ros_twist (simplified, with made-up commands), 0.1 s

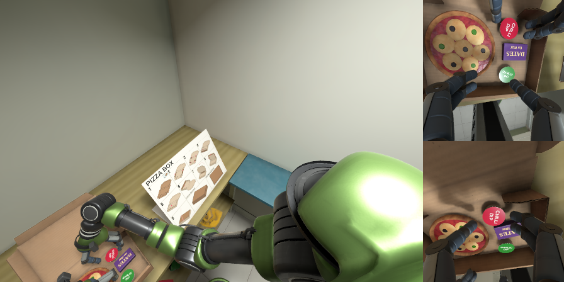R 458 206 907, -17 -2 -98, 14 -99 -1, 57, tips 0 -37 145, 12 36 146, -12 37 146. L 338 216 947, 20 -15 -97, 26 -94 20, 56, tips 0 37 145, 12 -36 147, -12 -36 147. Base. Head -33 41. Camera 103 -44 1634, 63 -41 -66, -54 -84 0

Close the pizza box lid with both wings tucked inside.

right_twist: {linear: {x: 0.000, y: -0.001, z: 0.126}, angular: {x: 0.00, y: 0.00, z: 0.00}}
right_gripper: {position: 0.057}
right_thumb: {thumb_x: 0.000, thumb_y: 0.000, thumb_z: 0.000}
right_index: {index_x: 0.000, index_y: 0.000, index_z: 0.000}
right_middle: {middle_x: 0.000, middle_y: 0.000, middle_z: 0.000}
left_twist: {linear: {x: 0.000, y: 0.000, z: 0.000}, angular: {x: 0.00, y: 0.00, z: 0.00}}
left_gripper: {position: 0.056}
left_thumb: {thumb_x: 0.000, thumb_y: 0.000, thumb_z: 0.000}
left_index: {index_x: 0.000, index_y: 0.000, index_z: 0.000}
left_middle: {middle_x: 0.000, middle_y: 0.000, middle_z: 0.000}
cmd_vel: {linear: {x: 0.000, y: 0.000}, angular: {z: 0.00}}
head: {pan: 0.00, tilt: 0.00}
